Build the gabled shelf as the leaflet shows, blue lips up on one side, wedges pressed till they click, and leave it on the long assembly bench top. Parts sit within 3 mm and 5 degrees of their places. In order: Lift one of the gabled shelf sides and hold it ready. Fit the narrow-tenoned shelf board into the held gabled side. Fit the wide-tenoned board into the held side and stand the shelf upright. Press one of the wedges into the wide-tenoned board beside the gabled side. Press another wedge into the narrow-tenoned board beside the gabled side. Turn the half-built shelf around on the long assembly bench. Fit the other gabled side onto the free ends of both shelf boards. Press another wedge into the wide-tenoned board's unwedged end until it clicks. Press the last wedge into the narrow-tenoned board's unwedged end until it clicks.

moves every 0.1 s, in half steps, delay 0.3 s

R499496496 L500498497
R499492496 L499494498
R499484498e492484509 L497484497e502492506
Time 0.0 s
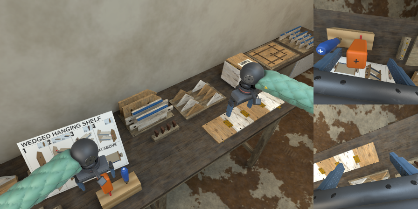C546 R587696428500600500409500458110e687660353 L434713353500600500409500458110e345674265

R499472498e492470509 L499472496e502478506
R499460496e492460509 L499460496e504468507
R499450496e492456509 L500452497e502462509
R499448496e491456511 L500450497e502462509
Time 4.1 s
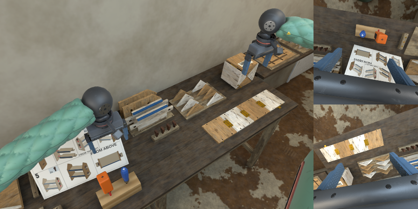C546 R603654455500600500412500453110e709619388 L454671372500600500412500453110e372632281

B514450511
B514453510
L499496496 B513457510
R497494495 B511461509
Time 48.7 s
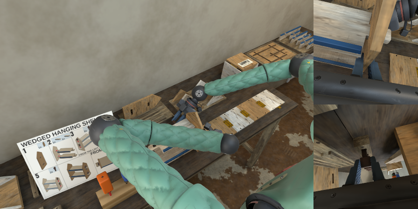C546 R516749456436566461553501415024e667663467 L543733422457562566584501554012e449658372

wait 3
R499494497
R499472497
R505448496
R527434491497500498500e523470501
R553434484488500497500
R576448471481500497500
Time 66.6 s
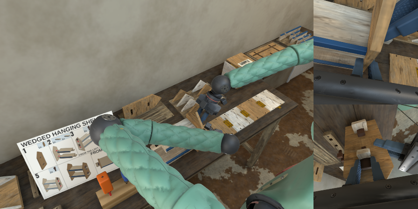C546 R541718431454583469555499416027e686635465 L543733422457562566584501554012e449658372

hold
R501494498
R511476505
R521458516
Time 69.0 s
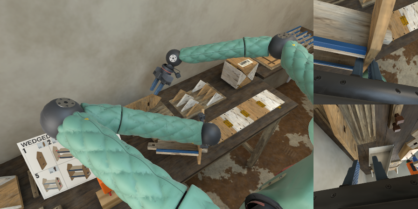C546 R484712481447577466554499416032e638640473 L542718404505588548599501487012e430619353

R458560506 L477482469489542510500e502422471
R483552501 L476482470491542511500e504430472
R501530498 L475484472493542510500e489466462
R505506496 L473486475496542509500e467508452
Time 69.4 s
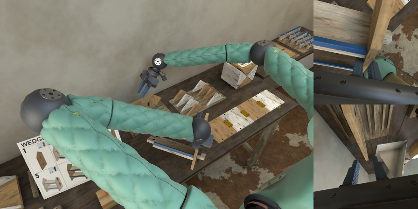C546 R465722484446577465553500416032e615648470 L538715395516594531588500453012e428598344

R502498497 L470488476498544506500e463520447
L466490478499544504500e471508450
L464494482502542504500e467520448
L465492484503542502500e465526444
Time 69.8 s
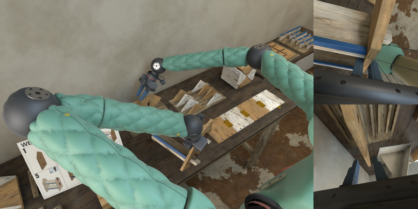C546 R465726484446577466553500415032e614651470 L532713390520596520567501426012e423595334

L467494485503542499500e472518451
L466496490504542498500e467532445
L464496496505544496500e463556443
L463500498504544493500e467554448
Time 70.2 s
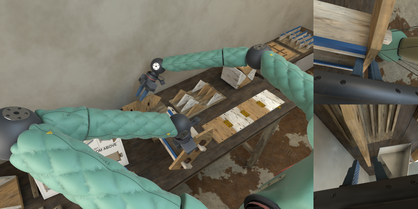C546 R465726484446577466553500415032e614651470 L525713387525596512543500410012e418598325

L463500502507542490500e478540457
L466502504505540489500e479540463
L468502508502540487500e483546475
L469504511501540484500e486550481
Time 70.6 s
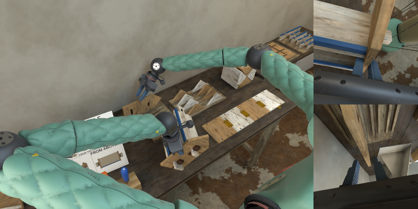C546 R465726484446577466553500415032e614651470 L516714386533594502506500400012e410607312

L471506515501540484500e490550493
L472508517499540483500e494550506
L475508520498538482500e500550519
L476508522496538481500e503548528
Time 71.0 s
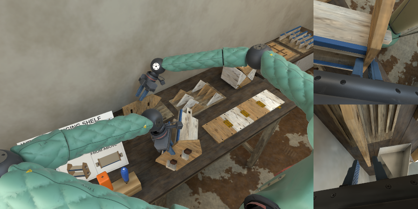C546 R465726484446577466553500415032e614651470 L508716388542590489475499403012e408616308

L480512523493538481500e509546544
L482514524490536482500e516550556
L485516526489536481500e521550564
L489518528487536480500e525552571
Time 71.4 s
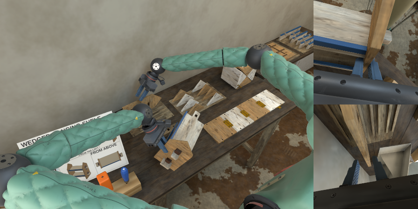C546 R465726484446577466553500415032e614651470 L503718392548583472450500413012e408623311

L490518530486536481500e533544581
L493526526485534486500e540546586
L496532521488528490500e537552572
L499534516489520491500e533544560
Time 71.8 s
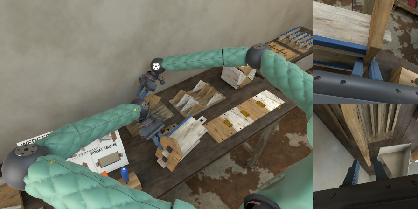C546 R465726484446577466553500415032e614651470 L499723398547572450427500431012e412631324

L501520506495510492500e523530539
L503504499e508522513
Le504514505
hold
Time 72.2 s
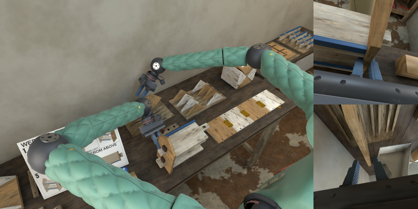C546 R465726484446577466553500415032e614650470 L497731402541564434415499447012e419638338

hold
hold
R502498501
R503496502
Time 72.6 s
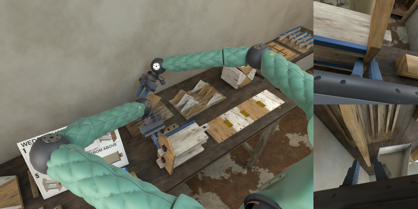C546 R465726484446577466553500415032e614651470 L497731402541563434415500447012e419640339

hold
hold
hold
hold
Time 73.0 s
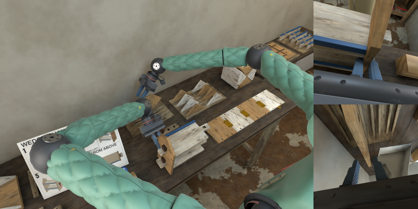C546 R465726485446577466553500415032e614651470 L497731402541563434415500447012e419640339

R501514498 L499502497501500496500
R502532497500498500500 L497504498497500491500
R502544497 L495506497496500488500e506532506
R499544497 L497504498498500489500e506528506
R501542496 L501500496500500493500e506520509
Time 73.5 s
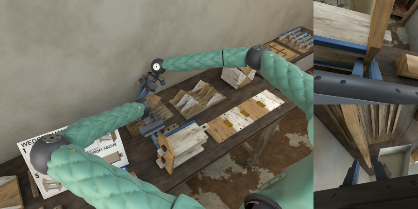C546 R465729485446577466553500415032e614652470 L497731402542562434415501447012e419640339

R502528497502500501468 Le506514509
R502516497
hold
R501498498
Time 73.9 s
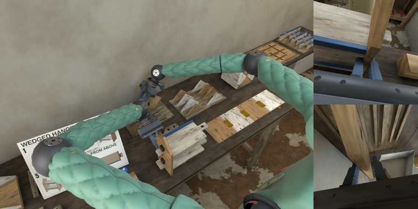C546 R465739485446577466554500416031e613659468 L496733402545557432415503447012e419644338

hold
hold
hold
hold
hold
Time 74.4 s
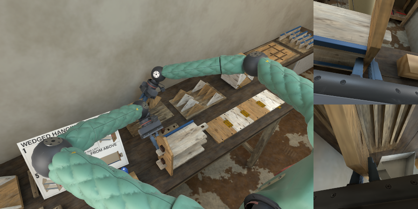C546 R465740484446577466554500416012e612660468 L496733402545557432415503447012e419644338

hold
R501494498
R501474498
R504450498498500499500e488484500
R513422499495506492500e490458505 Le505512508
R525410498495512482500e493442507 Le506510509
R547420497493516474500e500436507
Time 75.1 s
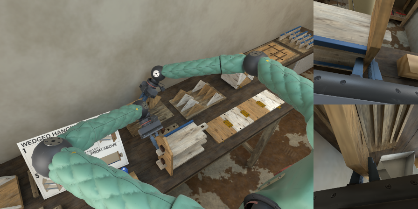C546 R465736485446577465554500416012e613657469 L496733402545557431415503447012e419644338

R567444496489520469500e510442507
R572458496489522466500e505452503 Le507516512
R568466499488522464500e497458501
R563466498488522464500e491460499 Le506512509
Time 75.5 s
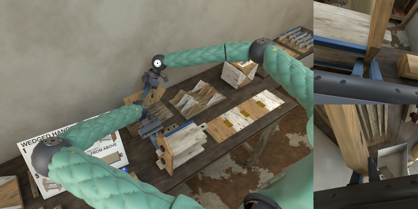C546 R474720484456583467542486410012e618640472 L496732402545558432415504447012e419643338

R561472494489522466500e489466498
R561476494489522466500 Le506514509
R563476491488524464500 L501496498e506508509
R563480488488522464500 Le506508509
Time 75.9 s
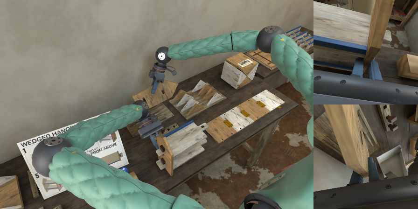C546 R488714484473590465520470407012e622628472 L496733402545557431415503447012e419644338

R564490487487522465500
R563494484487522465500
R564496479488524464500
R564502475490522465500
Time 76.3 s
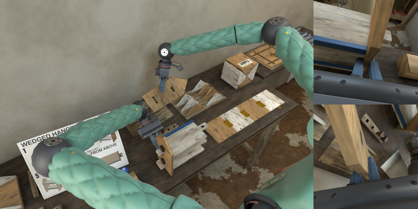C546 R502711482491591460495459409012e624620472 L496733402545557432415503447012e419644338

R563504472489522466500
R566508469488524464500e490510501
R565512466488522464500e488508500
R566516464487522465500e496524502 Le506512509
